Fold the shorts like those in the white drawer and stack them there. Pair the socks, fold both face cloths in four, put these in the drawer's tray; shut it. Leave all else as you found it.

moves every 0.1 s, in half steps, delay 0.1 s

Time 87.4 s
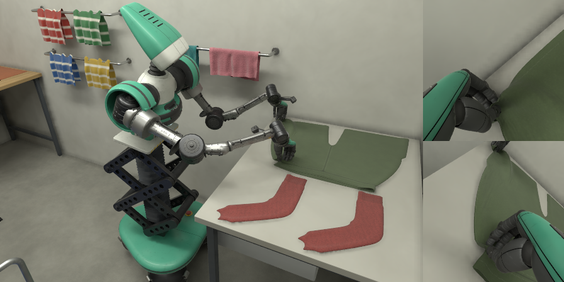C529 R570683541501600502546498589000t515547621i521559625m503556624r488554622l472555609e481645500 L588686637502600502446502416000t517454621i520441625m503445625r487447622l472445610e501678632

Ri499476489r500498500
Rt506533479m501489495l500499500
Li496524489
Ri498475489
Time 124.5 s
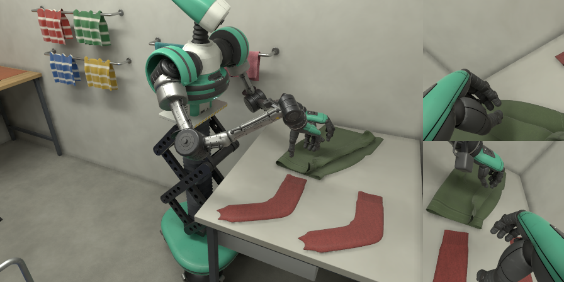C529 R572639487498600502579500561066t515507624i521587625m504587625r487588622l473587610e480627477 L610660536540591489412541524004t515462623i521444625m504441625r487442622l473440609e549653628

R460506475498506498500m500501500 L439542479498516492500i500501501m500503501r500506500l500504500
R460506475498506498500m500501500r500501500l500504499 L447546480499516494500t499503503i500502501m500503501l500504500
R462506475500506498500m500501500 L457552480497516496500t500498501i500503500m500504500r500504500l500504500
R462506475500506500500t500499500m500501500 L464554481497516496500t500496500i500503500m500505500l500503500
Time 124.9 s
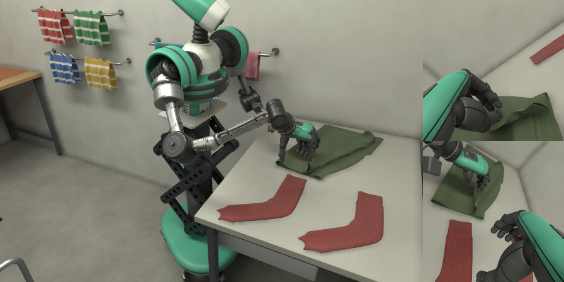C529 R564641482500600500582500557068t515505624i521589625m504588625r487589622l473590609e470629475 L597670531542589483418546534000t515461625i521447625m504446625r487448622l473445609e544655632

R467506478498504500500 L475552485500514498500t501487496i500507498m500503499e496500513
R477504484 L486544491500508500500t503473488i499515494m500506497e502500508
R486502492500502500500 L495528495500504500500t505467482i498520491m501508495
Lt503477488i497515493m501506497
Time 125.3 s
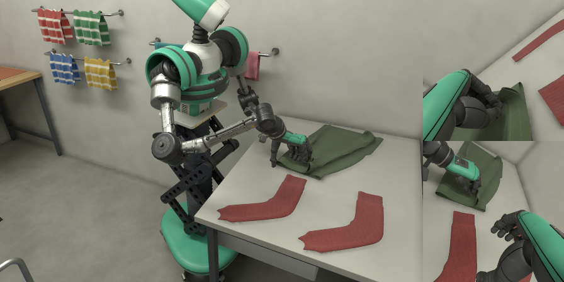C529 R558642478500600500584500555069t515504624i521589625m504589625r487589622l473590609e464629474 L593680528542588479421547540000t514454623i523449626m504450625r487449622l473447609e543655633

Lt502488494i497509496m500503498
R500500500 Lt502498499i500505498m499501500
Lt502503500i502503499m499500500
L506500497
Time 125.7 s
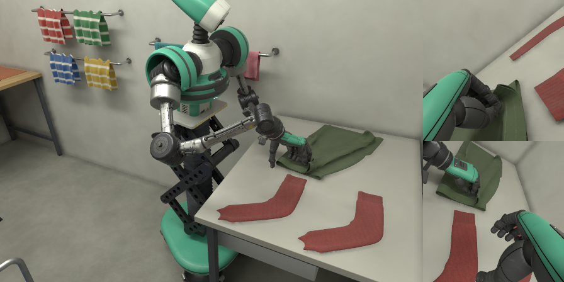C529 R558642478500600500584500554069t515504624i521589625m504589625r487589622l473590609e464629474 L593681528542588479422547540000t513453622i521448626m503449625r487449622l473447609e543655633

L513500493t501501500i500502500
L520500490
L526502487
L529500484t501494498i500505498m501501500r500504500l500504500
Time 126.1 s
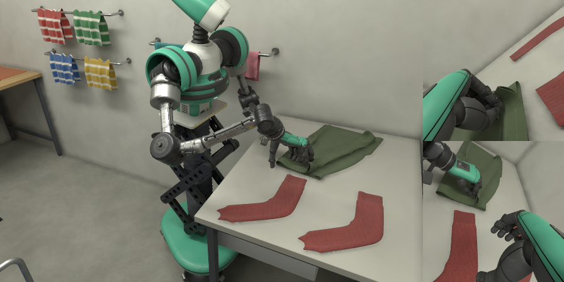C529 R558642478500600500584500554069t515504624i521589625m504589625r487589622l473590609e464629474 L595681527542588479422547540000t514456622i522448626m503449625r487449622l473447609e544655632

L530502486t504478489i499514493m501506497
L528500486498502500500t506464478i497522488m501510494
L528500486t507464476i495522488m501511494l500501500
L531500490500504500500t506473481i496516491
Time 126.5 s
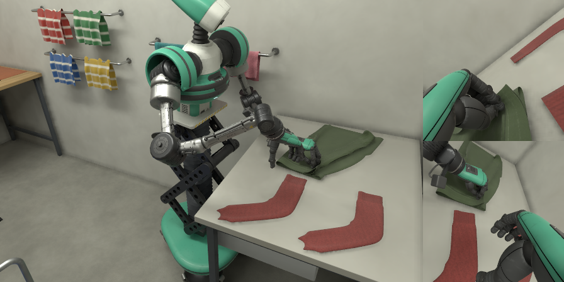C529 R558642478500600500584500554069t515504624i521589625m504589625r487589622l473590609e464629474 L601681523542588478422547541000t514446619i524455623m503450624r487453622l473451609e547654629

L533500492t507479485i498517491m502507496
L533502493500504500500t508479486i498518491
L532502496500504500500i498518490
L532500498500504500500
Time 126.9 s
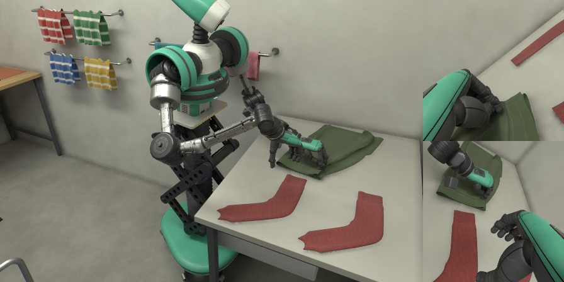C529 R558642478500600500584500554069t515504624i521589625m504589625r487589622l473590609e464629474 L608682521541588477423547543000t512440616i520454624m502452623r487453622l473451609e550653627

L531500500500504500500t508479485
L529500502e521488504
L527500505500502500500t508479485e520488506
L530498508500502500500
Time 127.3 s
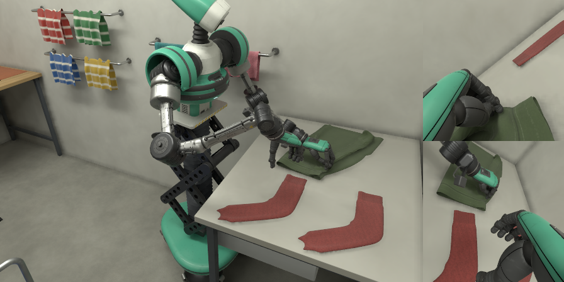C529 R558642478500600500584500554069t515504624i521589625m504589625r487589622l473590609e464629474 L615682521541588476424547545000t512440616i521456623m502452623r487453622l473451609e555650627

L529502513500502500500
L529500515500502500500
L530500517500502500500
L530500517
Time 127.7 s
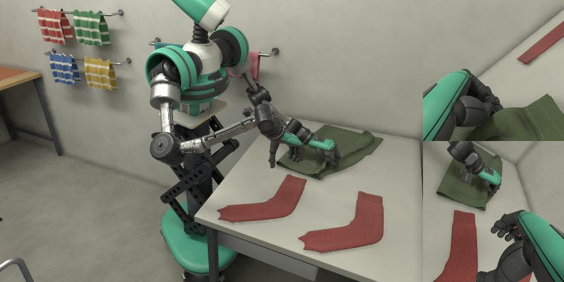C529 R558642478500600500584500554069t515504624i521589625m504589625r487589622l473590609e464629474 L621682523540588476424547546000t512440616i521456623m502452623r487453622l473451609e557649628

L528500519500502500500
L528500519t507481487i498516491r500496500l500497500
L528500519500502500500t505487493i499512493m502505497l500496500
L528500517t504494499i500507495m502503499
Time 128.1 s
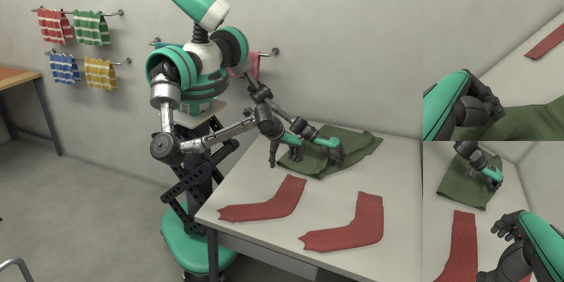C529 R558642478500600500584500554069t515504624i521589625m504589625r487589622l473590609e464629474 L627682527540588475425547547000t512440616i521455623m502452623r487453622l473450609e560648631

L528500517t503502503i501504496m502501499
L528498517t501510506i501499498m501500500
L528498519t498516507i499494501m501498501
L528500517i500495501
